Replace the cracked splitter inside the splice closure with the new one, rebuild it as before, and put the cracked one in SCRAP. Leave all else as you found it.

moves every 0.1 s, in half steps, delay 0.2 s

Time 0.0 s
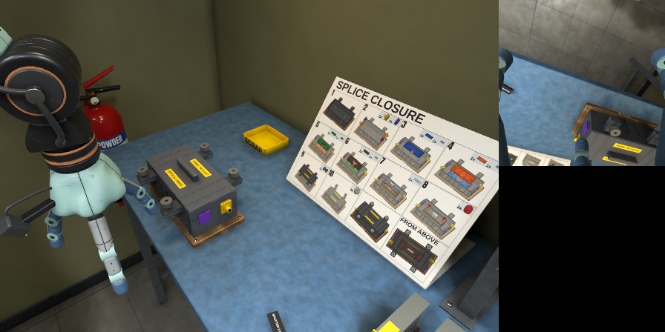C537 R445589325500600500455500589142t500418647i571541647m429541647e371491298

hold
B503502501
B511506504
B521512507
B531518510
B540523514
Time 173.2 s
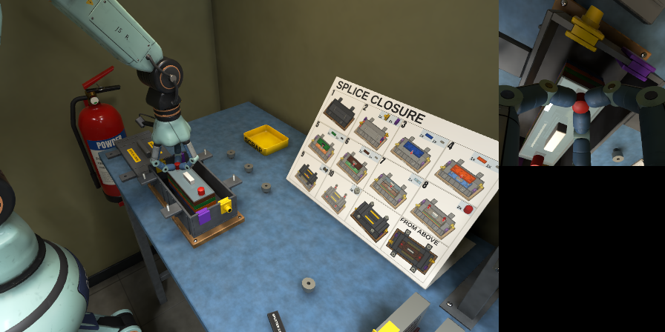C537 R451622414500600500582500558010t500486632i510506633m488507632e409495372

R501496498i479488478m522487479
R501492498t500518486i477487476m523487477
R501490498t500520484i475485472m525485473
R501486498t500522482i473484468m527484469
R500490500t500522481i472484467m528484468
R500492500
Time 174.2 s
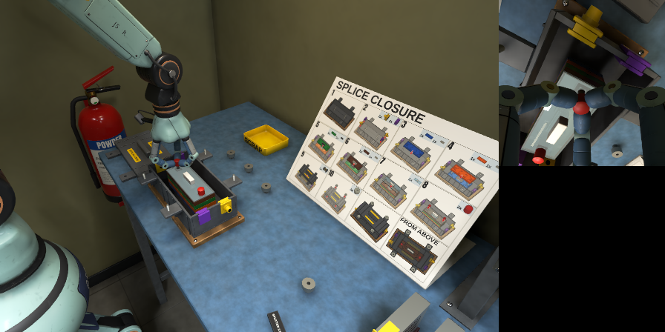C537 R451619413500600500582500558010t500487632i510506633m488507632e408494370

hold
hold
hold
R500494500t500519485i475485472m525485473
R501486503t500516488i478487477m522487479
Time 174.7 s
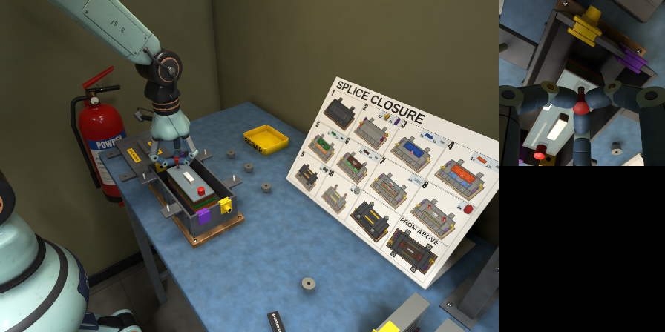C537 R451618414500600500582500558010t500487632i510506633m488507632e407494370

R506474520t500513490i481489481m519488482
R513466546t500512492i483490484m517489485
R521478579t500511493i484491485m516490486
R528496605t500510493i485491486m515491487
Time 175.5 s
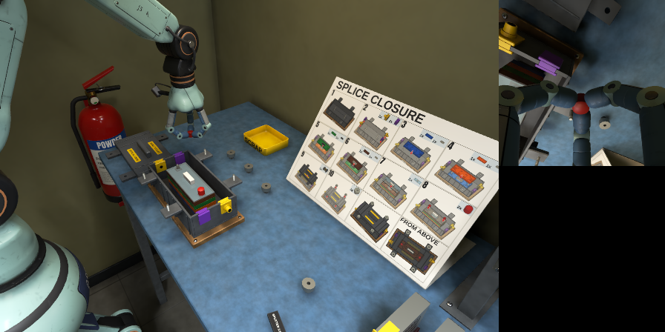C537 R458612440500600499582501558010t500486632i510506632m488507632e413499381

R526540597i487493489m512492490
R522572578
R515590555
R509592534
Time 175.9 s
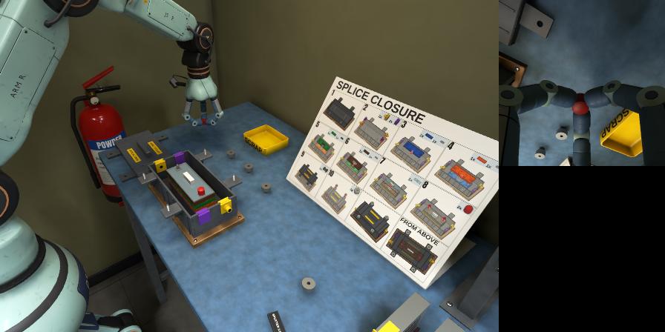C537 R464618462500600499582501558010t500486632i510505632m488507632e420513397

R505578518
R503558507
R502540501
R500528500
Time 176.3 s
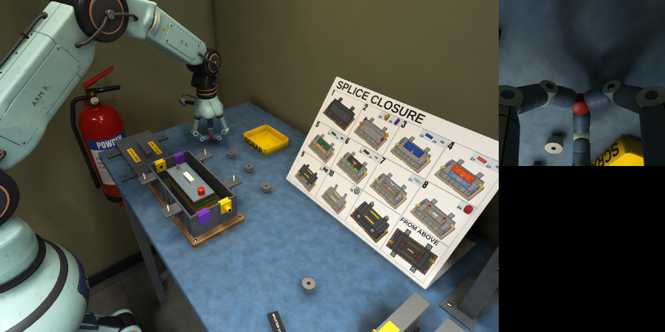C537 R466636469500600499582501558010t500486632i510505632m488506632e426526408

R500514500
hold
hold
Rt500506496i490495492m509494493
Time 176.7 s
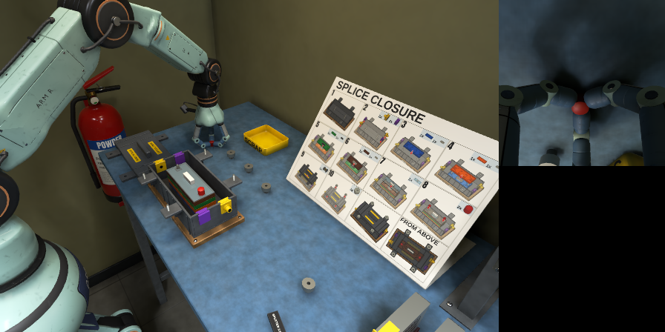C537 R466641469500600500582500558010t500486632i510505632m488506632e427529410

Rt500502499i496498498m503498498
Rt500499500i501500500m499500500
Rt500497500i503502500m498502500
Rt500495500i504503500m496502500
Rt500493500i508505500m494504500
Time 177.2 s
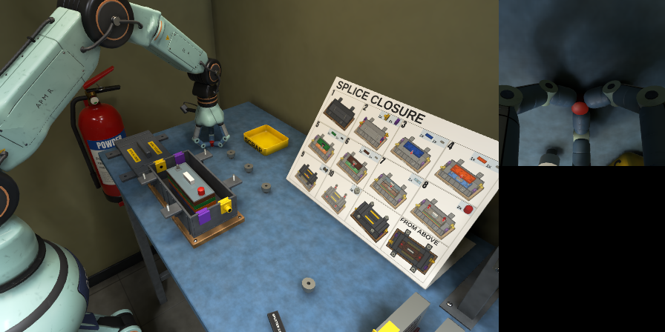C537 R466641469500600500582500558012t500485632i511505632m487507632e427529410

Rt500496500i506504500m495503500
hold
R500496500m499501500
R500486500
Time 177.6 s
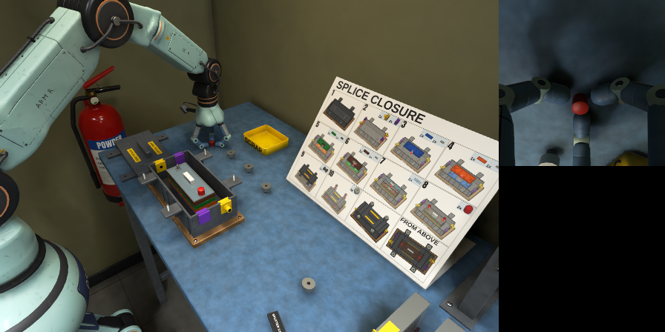C537 R466641469500600500582500558026t500478632i518510632m482510632e427529410

R500474500
R500468500
R500468500
R500480500
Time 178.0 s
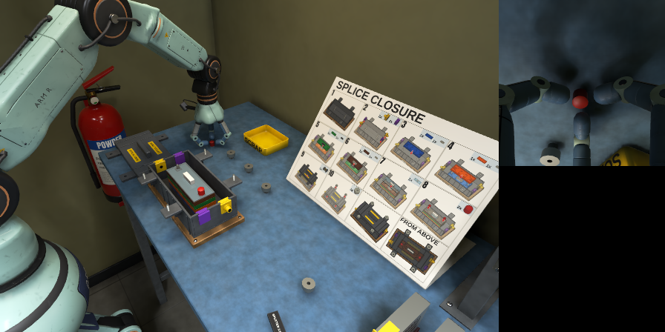C537 R466638469500600500582500558027t500478632i519511632m481511632e426528409

hold
hold
R500476493
R501450484
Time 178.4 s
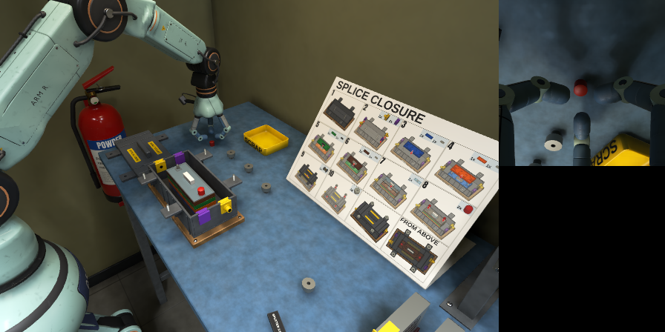C537 R466634469500600500582500558027t500478632i519511632m481511632e425526408

R502420475
R502408463
R503418436
R504442408
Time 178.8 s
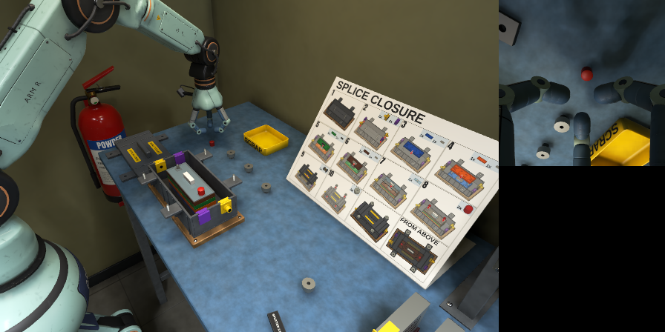C537 R466624466500600500582500558027t500478632i519511632m481511632e423519403

R504470389
R505490380
R506500378
R506500378
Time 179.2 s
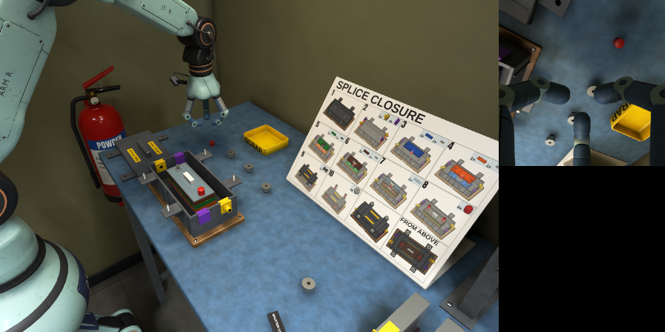C537 R467610448500600501582499558027t500478632i519511632m481511632e419506388

R505500377
R505500377
R506500378
R506502383
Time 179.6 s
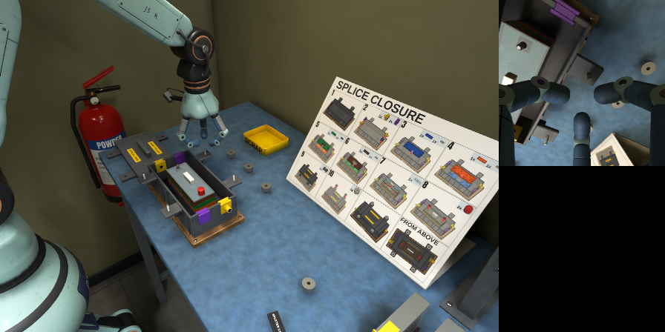C537 R468610421500600501582499558027t500478632i519511632m481511632e414497374

R504504396
R503506417
R503512447
R503518473
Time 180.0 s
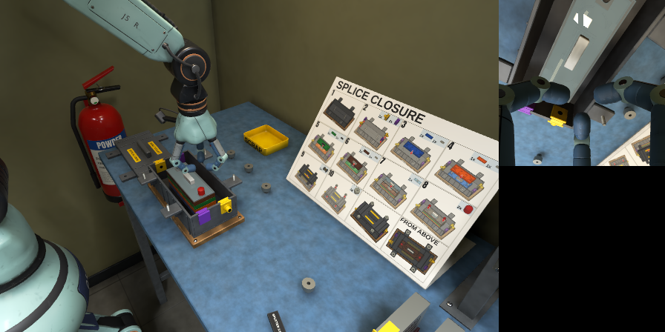C537 R468610398500600501582500558027t500478632i519511632m481511632e409493364

R502514489
hold
hold
hold
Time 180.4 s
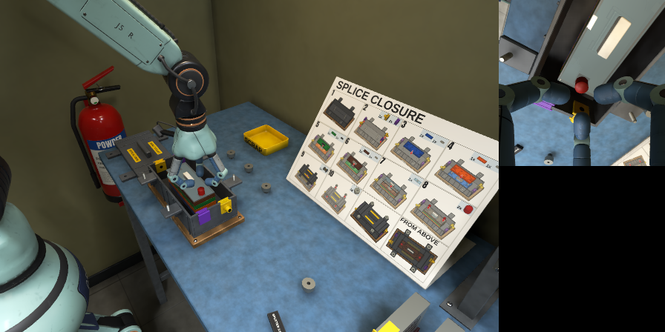C537 R469613388500600500582500558027t500478632i519511632m481511632e409493363

R499518502
R499536502
R499538502
R500530500
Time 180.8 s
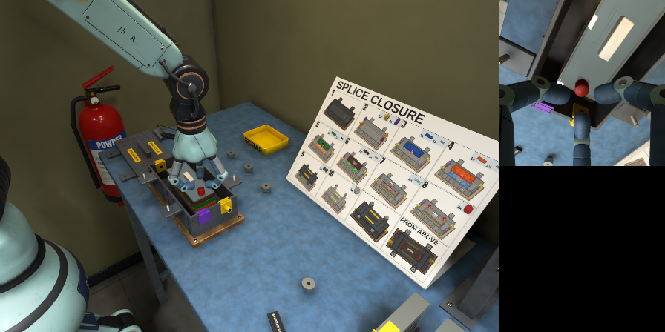C537 R468616388500600500582500558027t500478632i519511632m481511632e410493363

R500516500
R498506499
hold
hold
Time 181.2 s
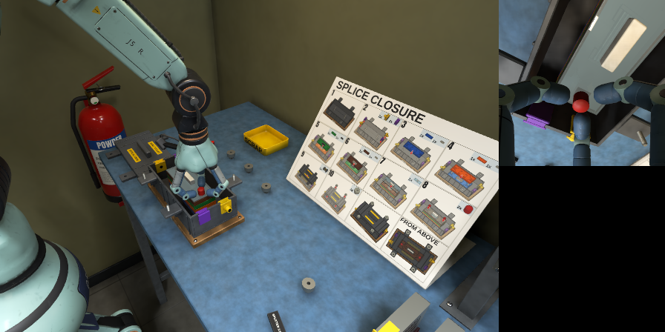C537 R469621388500600500582500558027t500478632i519511632m481511632e414495365

Rt500505500i496498500m504498500
hold
Rt500504500i496498500m504498500
Rt500503500i496498500m504497500
Rt500503500i496498500m504497500
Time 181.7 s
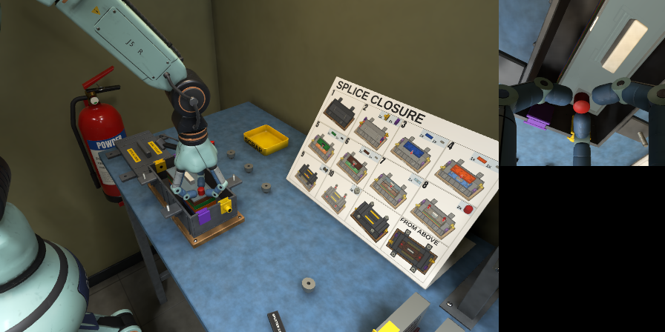C537 R468622388500600500582500558023t500481632i517510632m483510632e414495365

Rt500504500i496497500m504497500
Rt500499500i496497500m504498500
Rt500503497i494496495m506497495
Rt500513490i482490484m518490484
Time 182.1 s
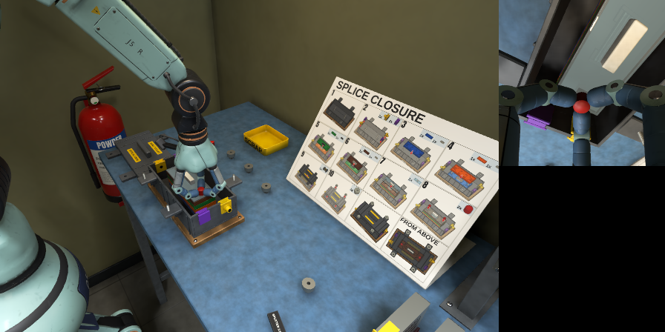C537 R468621388500600500582500558013t500485633i512507633m488507633e414495365

R500500500t500521483i474486471m526485471
Rt500522482i473485469m528484469
R500496500
R500494500
R500492500i472484468m528484468
R502488501
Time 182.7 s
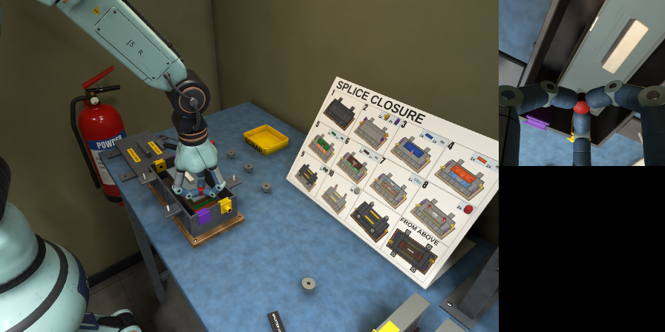C537 R468622388500600500582500558010t500487631i511507632m489507632e414495365

R502484501
R500490500
R500492500
R500492500
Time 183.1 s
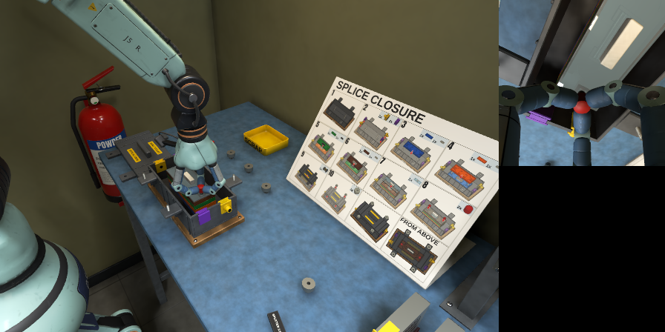C537 R468619388500600500582500558010t500487631i511507632m489507632e413495365

R500494500
R500494500
hold
hold
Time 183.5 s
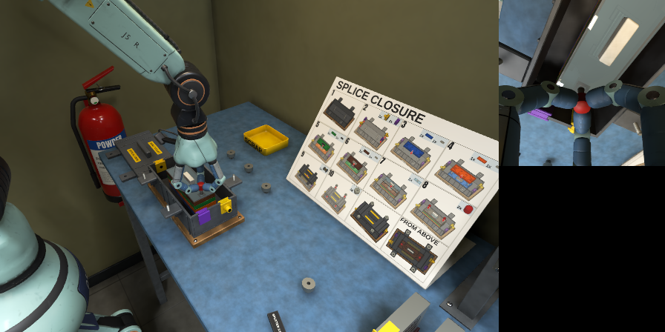C537 R469618388500600500582500558010t500487631i511507632m489507632e412494364

hold
R498494499t500518486i475486473m525485473
R501486498t500515488i478488478m521486478
R518472490t500512491i481489482m519488482
R542464479t500511492i483490484m517489484
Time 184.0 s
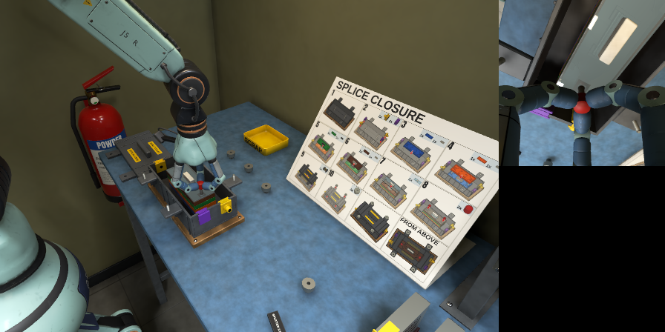C537 R468617388500600500582500558010t500487631i511507632m489507632e411494364

R570476464t500510493i484491486m516490486
R593496450t500509494i485492487m515491487
R602504444i486493488m514491488
R603504442t500508495
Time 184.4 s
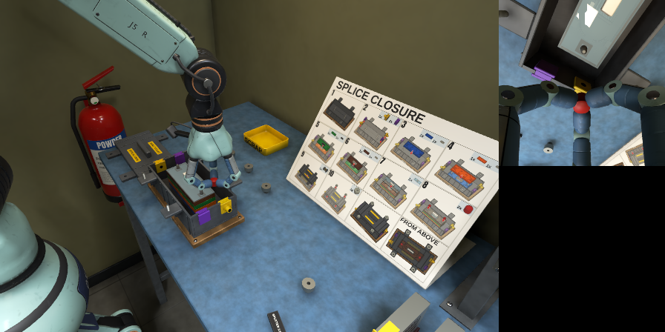C537 R477611383500600500582500558010t500487631i511506632m489506632e413494362

R603504442i487493489m513492489
R604504445
R605504443m512492489
R606506442
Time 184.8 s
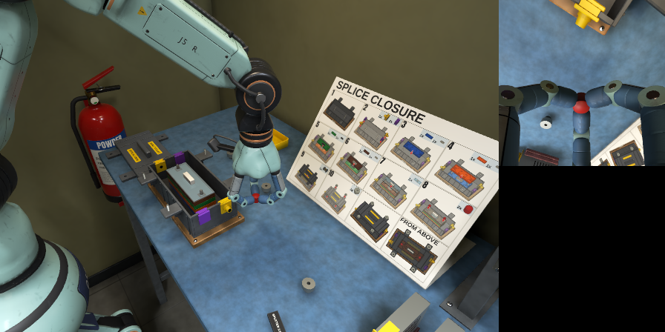C537 R502612369499600500582501558010t500486632i511506632m489506632e428501361

R602514444t500508495i488494490m512492490
R597528448
R588552454
R579574458
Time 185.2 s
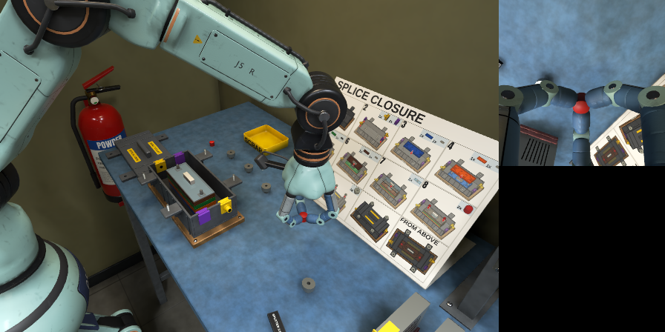C537 R525614356499600500582501558010t500486632i511506632m488506632e445513356

R566580464
R556574472
R538564481
R517554492
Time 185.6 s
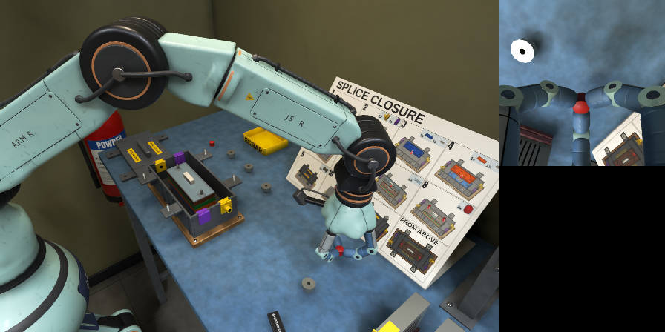C537 R540627347499600500582501558010t500486632i511506632m488506632e460531351

R506538499
R502526501
R500514500
hold
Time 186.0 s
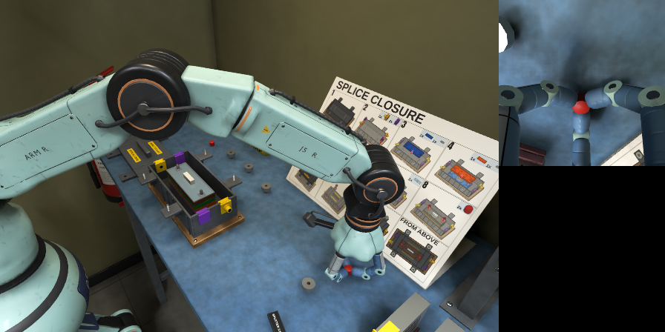C537 R545640344500600500582500558010t500486632i511506632m488506632e466542349

hold
hold
Rt500504498i494497496m507496496
Rt500501500i499500500m501500500
Rt500498500i502501500m498501500
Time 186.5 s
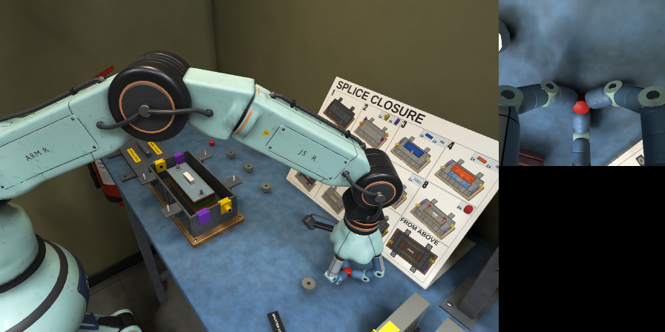C537 R545641344500600500582500558010t500486632i511506632m488506632e466542350

Rt500496500i503502500m496502500
Rt500493499i507504499m494504499
Rt500493500m494504500
Rt500497500i504502500m497502500
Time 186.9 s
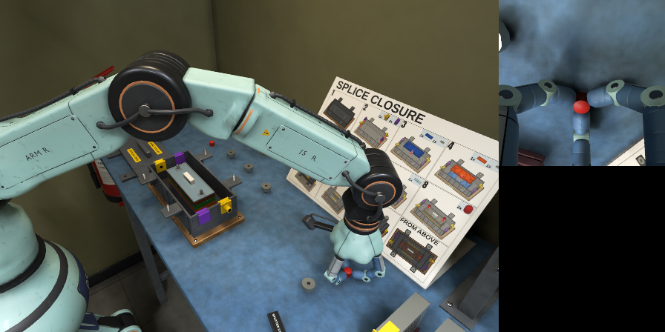C537 R545641344500600500582500558015t500484632i513508632m486507633e466542350

Rt500499501
R500488500
R500468500
R498444503i500500501
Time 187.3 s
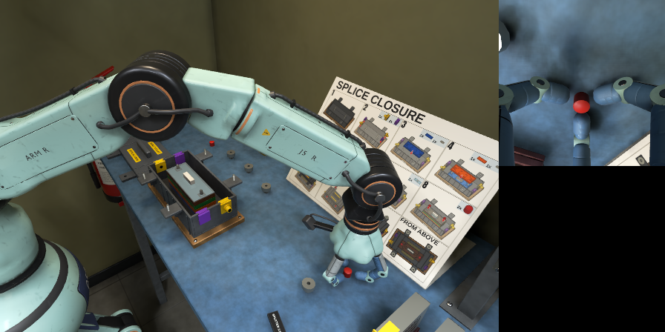C537 R545641344500600500582500558027t500478632i518511632m481511632e466542350

R493418507
R485410509
R477410514
R475426517
